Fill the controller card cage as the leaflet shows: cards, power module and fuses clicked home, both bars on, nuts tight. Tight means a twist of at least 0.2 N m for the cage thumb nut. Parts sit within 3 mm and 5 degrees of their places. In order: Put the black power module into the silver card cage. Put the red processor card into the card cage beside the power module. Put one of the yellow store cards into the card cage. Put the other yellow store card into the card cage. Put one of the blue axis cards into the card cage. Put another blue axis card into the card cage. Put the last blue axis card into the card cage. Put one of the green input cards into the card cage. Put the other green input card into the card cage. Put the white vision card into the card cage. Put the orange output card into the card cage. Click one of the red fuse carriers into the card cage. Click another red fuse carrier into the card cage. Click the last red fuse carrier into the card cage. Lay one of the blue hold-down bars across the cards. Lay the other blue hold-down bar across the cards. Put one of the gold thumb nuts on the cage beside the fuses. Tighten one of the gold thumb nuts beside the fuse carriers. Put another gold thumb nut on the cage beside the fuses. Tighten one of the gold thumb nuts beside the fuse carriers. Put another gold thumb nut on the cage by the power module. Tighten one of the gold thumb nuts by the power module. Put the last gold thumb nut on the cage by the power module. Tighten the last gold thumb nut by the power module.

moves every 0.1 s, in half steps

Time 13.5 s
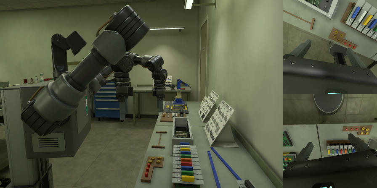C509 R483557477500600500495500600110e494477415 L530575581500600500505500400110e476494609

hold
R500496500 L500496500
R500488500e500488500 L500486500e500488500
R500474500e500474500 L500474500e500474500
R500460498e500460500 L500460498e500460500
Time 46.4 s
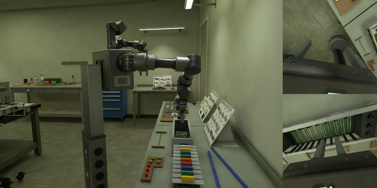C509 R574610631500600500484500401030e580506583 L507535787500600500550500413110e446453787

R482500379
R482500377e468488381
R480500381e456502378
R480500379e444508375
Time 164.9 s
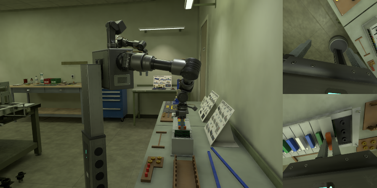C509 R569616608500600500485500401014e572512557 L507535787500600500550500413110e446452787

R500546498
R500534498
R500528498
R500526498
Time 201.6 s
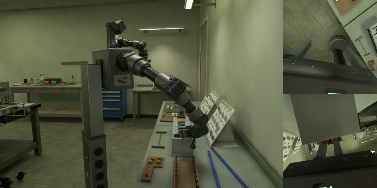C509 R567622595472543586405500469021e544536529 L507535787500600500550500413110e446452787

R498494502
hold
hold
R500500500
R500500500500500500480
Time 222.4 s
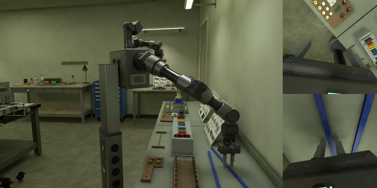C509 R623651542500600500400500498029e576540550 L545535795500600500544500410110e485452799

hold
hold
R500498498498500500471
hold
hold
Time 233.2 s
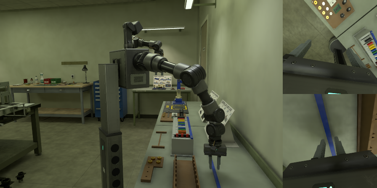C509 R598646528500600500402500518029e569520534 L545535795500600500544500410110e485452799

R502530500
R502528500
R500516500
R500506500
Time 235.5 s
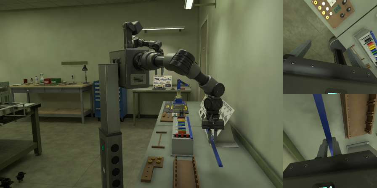C509 R596611537500600500402500518016e552502520 L545535795500600500544500410110e485452799

R466496614
R464500616
R466500616502498500500
R466498614
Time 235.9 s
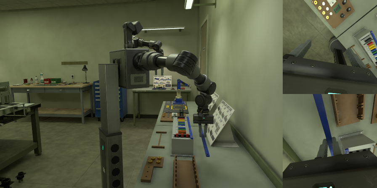C509 R589611560500600499402500518016e557504523 L545535795500600500544500410110e485452799

R466498616
R466498616e571522551
R466500616500498502500
R468498614
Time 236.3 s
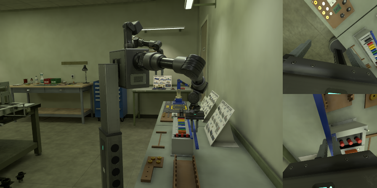C509 R583611582501600500402501518016e571509532 L545535795500600500544500410110e485452799

R464500614
R464498614500498500500
R464498614e588532616
R466498616502498500500e582526630
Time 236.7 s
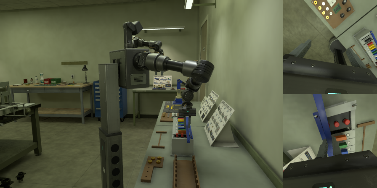C509 R576611605500600499401500517016e588516552 L545535795500600500544500410110e485452799

R466498614e573522641
R466498616e566512657
R464500616500498500500e556508667
R466498614e542496670
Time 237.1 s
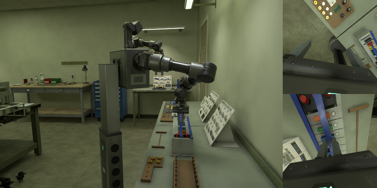C509 R569611628500600500401500516016e601519582 L545535795500600500544500410110e485452799

R465498612e526490667
R469498604500498500500e511490650
R474504579e499502608
R483508553
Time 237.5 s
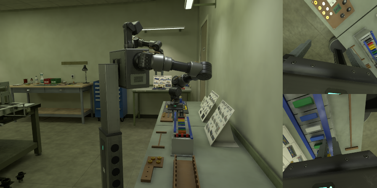C509 R563611648500600499401501516016e605518612 L545535795500600500544500410110e485452799

R491512526
R497514512
R500516504
R498514502
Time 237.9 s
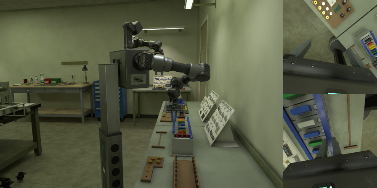C509 R562614652500600500401500515016e604521616 L545535795500600500544500410110e485452799

R498508500
hold
hold
hold
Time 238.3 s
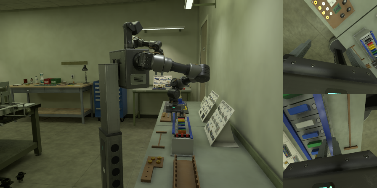C509 R562616652500600500401500515016e603522616 L545535795500600500544500410110e485452799

R500500500
R500504502
R500506502500502500500
R500508502
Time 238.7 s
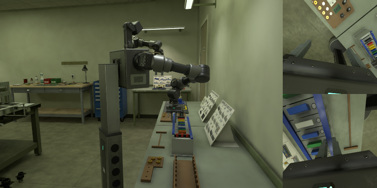C509 R562616652500600500401500516016e603522616 L545535795500600500544500410110e485452799

R500510500
R498510500
R500510498
R500508500
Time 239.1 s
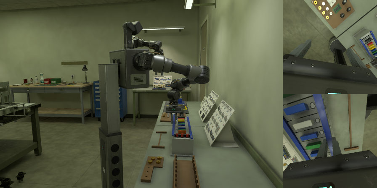C509 R562619652500600500401500516016e603524616 L545535795500600500544500410110e485452799

R500508500
R498508500
R498510500
R500510500
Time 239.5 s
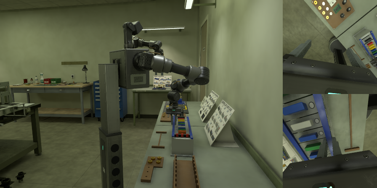C509 R562621652500600500401500516016e602526615 L545535795500600500544500410110e485452799

R500510500
R500508500
R500508500
hold
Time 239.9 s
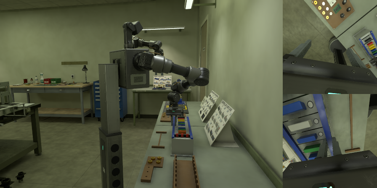C509 R562623653500600500401500516016e602528615 L545535795500600500544500410110e485452799

hold
hold
hold
R500502500500500500510
R500500500500500500507
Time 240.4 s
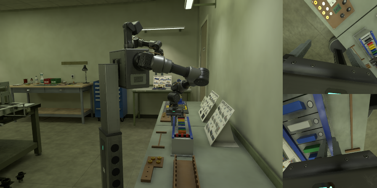C509 R562623653500600500401500516023e602528614 L545535795500600500544500410110e485452799

hold
hold
hold
hold
hold
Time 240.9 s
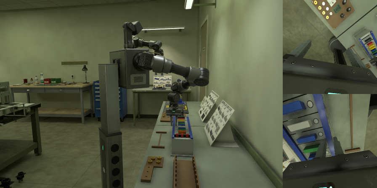C509 R562623653500600500401500516023e602528614 L545535795500600500544500410110e485452799

R500472500
R498444494
R492432468
R485442437e512454467
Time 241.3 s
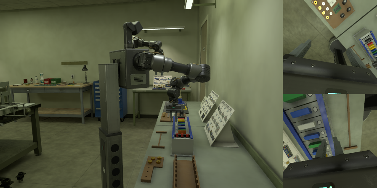C509 R561613649500600500401500516023e604522614 L545535795500600500544500410110e485452799

R480464411
R477484399
R478494409
R483496431
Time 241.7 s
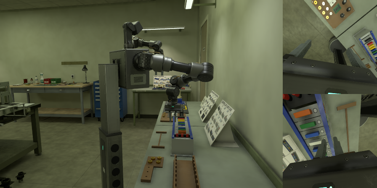C509 R557609631500600501401500516023e604519601 L545535795500600500544500410110e484452799

R490498462
R497500486498500500500
R500500500
hold
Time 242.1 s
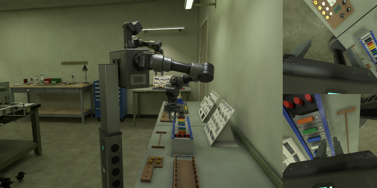C509 R556609628500600500401500516023e604520597 L545535795500600500544500410110e484452799

hold
B500500498
B500500491
B500500481
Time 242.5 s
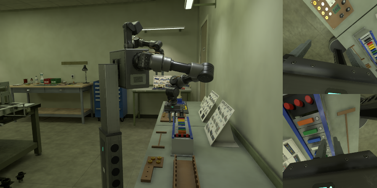C509 R555609627500600500402500518023e603520596 L547535794500600500542500409110e486452799

B500500471
L504500498 B500500461
R500502496 L504498496 B500500453
B500500445
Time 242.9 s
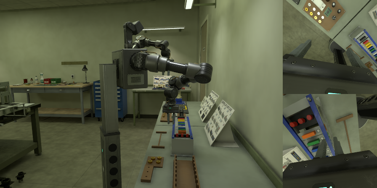C509 R551609616500600500404500529023e596520582 L563535783500600500531500405110e501452796

L500498496 B500500438
L500500498 B500500431
B500500427
L502500498 B500500422
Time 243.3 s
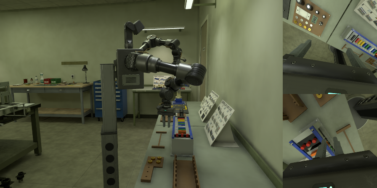C509 R541609600500600500413500548023e578520557 L587535761500600500511500401110e528452787

B500500419
B500500417
B500500418
B500500418
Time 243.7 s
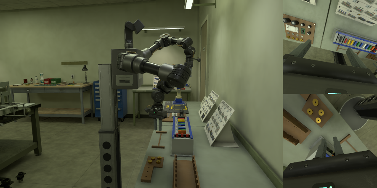C509 R525609583500600500427500568023e551520534 L609535728500600500486500401110e558452768

R498498500 B500500421
B500500423
B500500428
B500500433
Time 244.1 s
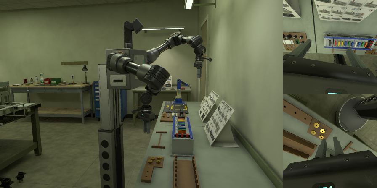C509 R507609573500600500444500583023e521520518 L621535695500600500465500406110e581452745

B500500440
L498500504 B500500447
R500500502 B500500456
B500500465
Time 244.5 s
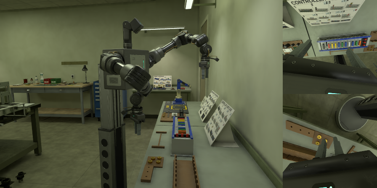C509 R495609568500600500456500590023e498520511 L625535674500600500452500412110e593452726

B500500475
B500500485
R502500502 L500500504 B498500494
B490500499
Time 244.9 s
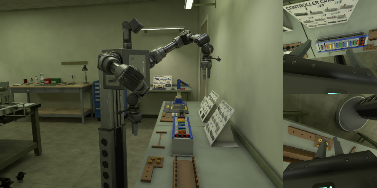C509 R490609567500600500460500592023e490520510 L625535666500600500448500415110e596452719

R500498502 B476500500
B461500500
B450500500
B444500499
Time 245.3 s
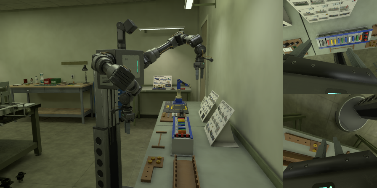C509 R476609576500600500460500592023e478520517 L611535675500600500448500415110e584452727

L490494504 B444500499
B452500499
B464500499
B480500499
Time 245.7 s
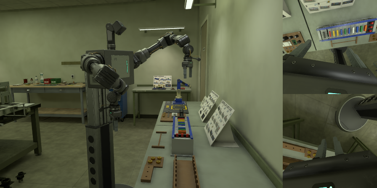C509 R458609586500600499461501592023e460520528 L593534685501600500448500415110e567452737

B493500502
B500500508
B501500517
B500500527
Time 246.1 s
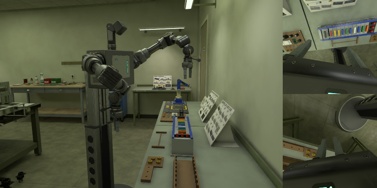C509 R462609586500600500458500591023e462520529 L594535689500600500450500413110e564452741

R498498506 L496498508 B500500536
L496498510 B500500544
B500500551
B500500558
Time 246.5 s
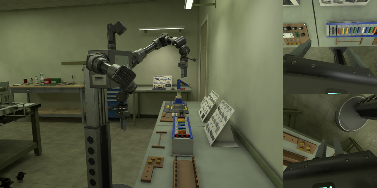C509 R474609592500600500446500584023e480520534 L590535712500600500463500407110e555452757

R504500498 B500500565
B500500570
L496498504 B500500575
B500500578
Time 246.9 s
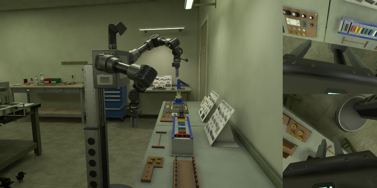C509 R491609601500600500429500571023e508520546 L579535744500600500483500401110e536452779

B500500580
B500500582
B500500583
B500500584
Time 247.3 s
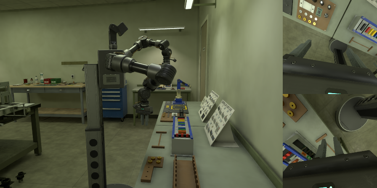C509 R508609617500600500414500551023e538520567 L559535777500600500508500400110e508452801

B500500582
B500500580
B500500577
B500500572
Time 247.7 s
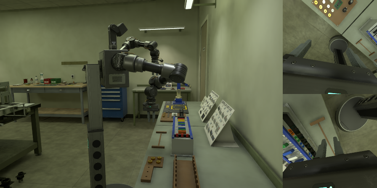C509 R519609635500600500405500530023e560520594 L532535803500600500530500405110e476452814

B500500567
B500500562
B500500554
L502500498 B500500547
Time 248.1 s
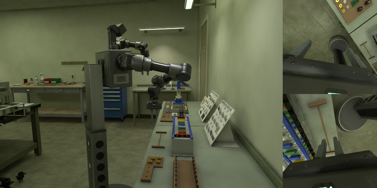C509 R525609651500600500401500513023e573520619 L508535817500600500547500412110e450452819

B500500538
R500500498 B500500531
L502498496 B500500522
R500500496 B500500512
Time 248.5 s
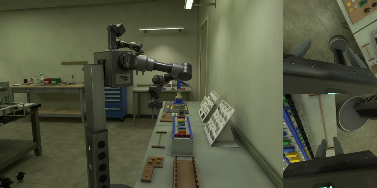C509 R527609658500600500400500505023e578520632 L497535823500600500554500416110e437452820

L502498498
hold
hold
hold
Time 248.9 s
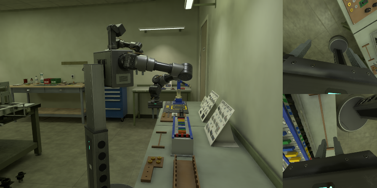C509 R527609658500600500400500504023e579520633 L497535822500600500554500416110e436452820

hold
hold
R519500479500488500517
R542500454500476500500
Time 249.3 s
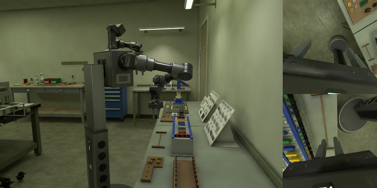C509 R529609656500600499400500499024e579519630 L496535823500600500554500416110e436452820

R563500431500464500500
R570502418502456500500
R570502408502448500500
R561500403500444500500
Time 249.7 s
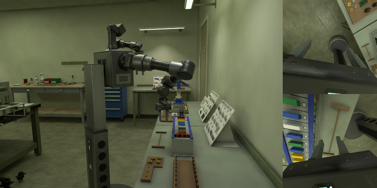C509 R543609639500600500405500469040e573515596 L497535822500600500554500416110e436452820

R551500399500438500500
R537500396500434500500
R521500391500430498500
R507502388500428498500
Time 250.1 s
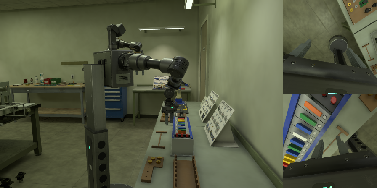C509 R549609618500600500428500431040e556510568 L497535823500600500554500416110e436452820

R488502386500426500500
R475502389500426500500
R459500396500428500500
R449500402502430500500e382470430
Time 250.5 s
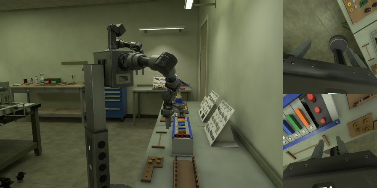C509 R544610596500600500469500405040e536503550 L497535822500600500554500416110e436452820

R439500405500432500500e379472440
R433502407500432498500e377472448
R429500407500434498500e382466460
R429502407500434500500e378466468
